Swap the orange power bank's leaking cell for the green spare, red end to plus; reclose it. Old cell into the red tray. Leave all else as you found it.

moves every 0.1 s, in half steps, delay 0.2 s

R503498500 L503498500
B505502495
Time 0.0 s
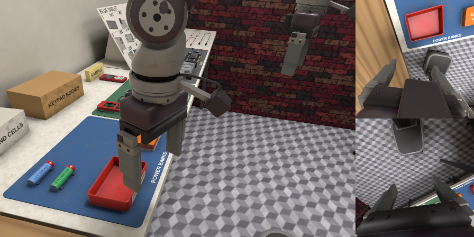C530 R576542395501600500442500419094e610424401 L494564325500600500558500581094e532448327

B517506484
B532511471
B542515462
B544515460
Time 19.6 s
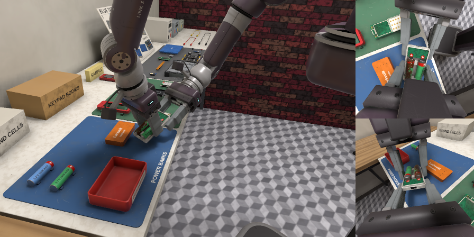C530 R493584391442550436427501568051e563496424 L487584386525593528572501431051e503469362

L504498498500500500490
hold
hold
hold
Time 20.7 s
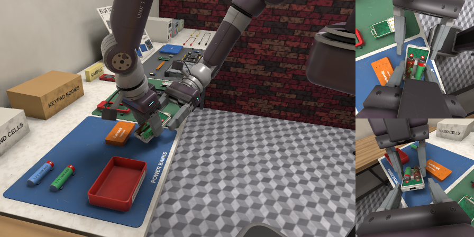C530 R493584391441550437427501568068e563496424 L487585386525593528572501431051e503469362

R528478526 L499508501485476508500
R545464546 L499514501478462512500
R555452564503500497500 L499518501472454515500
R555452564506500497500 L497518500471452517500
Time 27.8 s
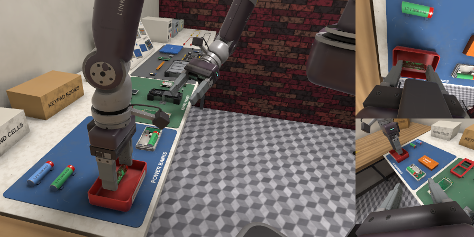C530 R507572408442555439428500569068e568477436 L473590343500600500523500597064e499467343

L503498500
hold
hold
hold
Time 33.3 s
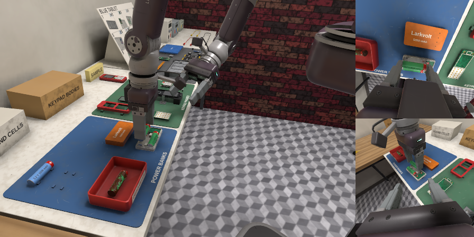C530 R508572408443555439427500568068e568477436 L483587385500600500520500598064e506465375

L501510499501498501512
hold
hold
hold
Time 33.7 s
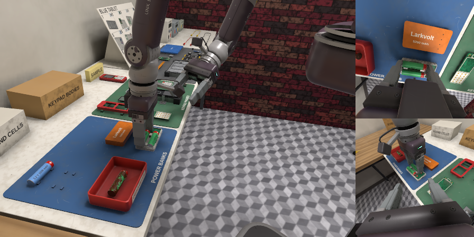C530 R507572408443555439427500568068e568477436 L482591385500600500519500598076e506469375

hold
hold
L494484503499516501500
L489470506499538501500
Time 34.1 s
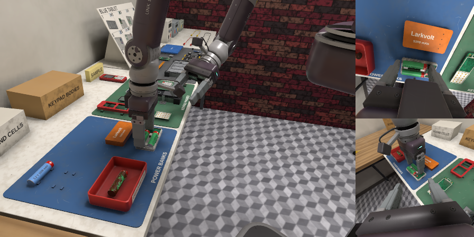C530 R507572408443555439427500568068e568477436 L482591385500600500519500598076e506469375

L476476511500570500500
L465490514500596500500
L461498513499608499500
L460498515500610500500
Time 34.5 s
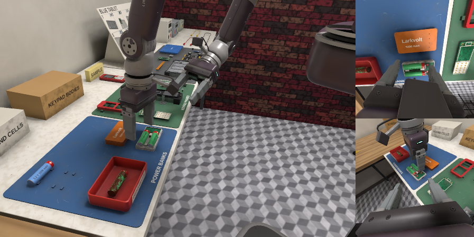C530 R508572408443555439427500568068e568477436 L477587388499600500562500579076e505467375

L460496515500612500500
L461496516500608500486
L469502513500586500500
L481508509501562501500
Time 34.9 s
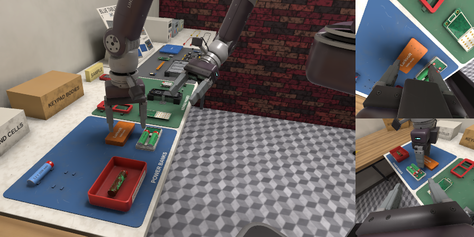C530 R507572408443555439427500568068e568477436 L468587391500600500600500510061e503471375

L490508505500534503500
L500504500
L503500500
hold
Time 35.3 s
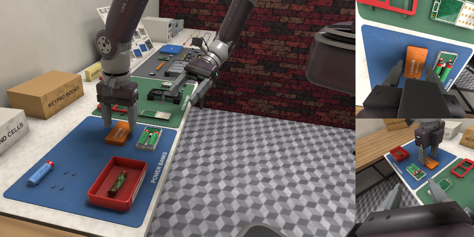C530 R507572408443555439427500568068e568477436 L465589392500600500598500480062e503475376

hold
L503516500
L503530500500498500500
L503526500
L501510499
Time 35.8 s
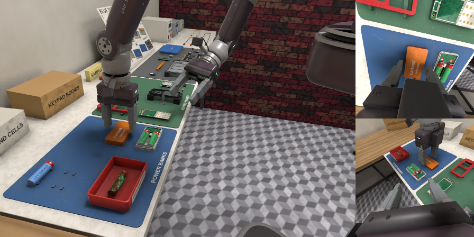C530 R507572408443555439427500568068e568477436 L465592392500600500598500480062e502478376

hold
hold
hold
L501498501500500500460
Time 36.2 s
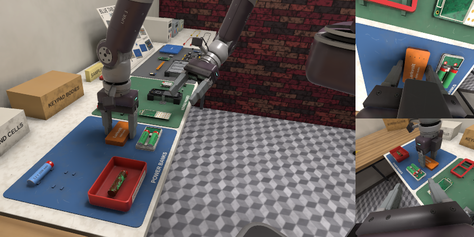C530 R507572408443555439427500568068e568477436 L465594392500600500598500481062e502480376

L501498501500500500460
L503498500500500500460
L503498500500500500490
L503498500500500500490
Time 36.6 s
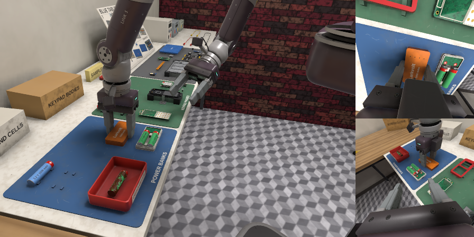C530 R507572408443555439427500568068e568477436 L465594392500600500598500481051e502480376

L503498500500500500490
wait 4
L504474501
L511452499
L542454492
L577472486
L591486483
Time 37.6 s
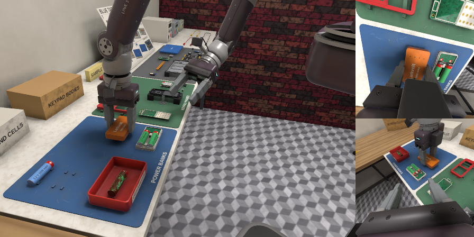C530 R507572408443555439427500568068e568477436 L471587391499600500598501481051e504472376

L586494483
L559506489
L531512496500498500500
L513512498
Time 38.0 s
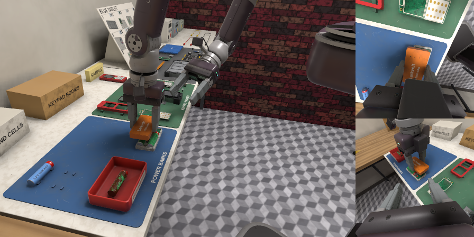C530 R508572408443554439427500568068e568477436 L484586388499600500598501481051e508464377

L504506498
hold
L503498500500500500500
hold
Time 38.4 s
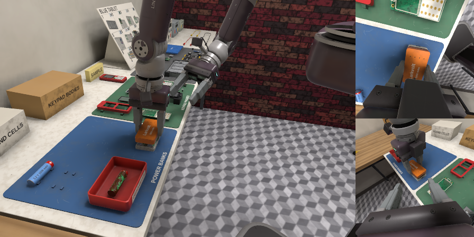C530 R507572408443555439427500568068e568477436 L486589388500600500598500482051e508466377

hold
L504500501506500508500
L506504500511500515500
L506508497508500512500
L503510497503500506500
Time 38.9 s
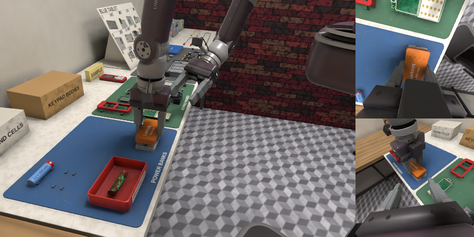C530 R507572408443555439427500568068e568477436 L486590388493600504598507482051e508465376

L500508503
L497502506
L497500506498500496500
L499502504494500492500
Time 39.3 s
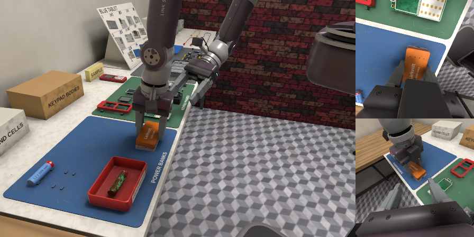C530 R507572408443555439427500568068e568477436 L486591388492600505598508482051e508467376

L501504501492500490500
L501504501494500492500
L503502500496500496500
hold
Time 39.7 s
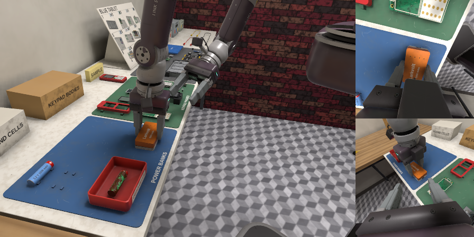C530 R507572408443555439427500568068e568477436 L485592389499600500598501482051e507469378

hold
hold
L503510500
L503518500
L503522500
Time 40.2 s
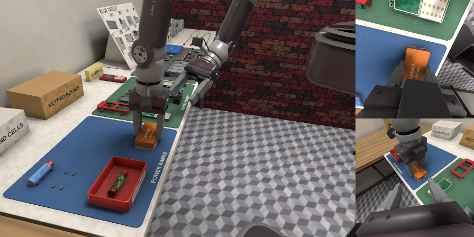C530 R508572408443555439427500568068e568477436 L485592389500600499598500482051e507469378

L503522500
hold
L503518500
L503502500
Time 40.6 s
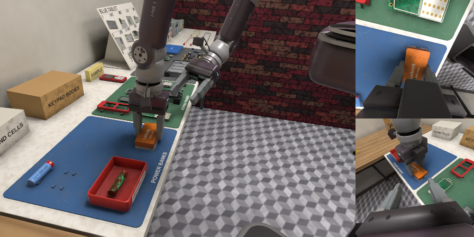C530 R508571408443554439427500568068e568478436 L485592389500600500598500482051e507470378

L503484500
L503480500
L506482500500500500500
hold
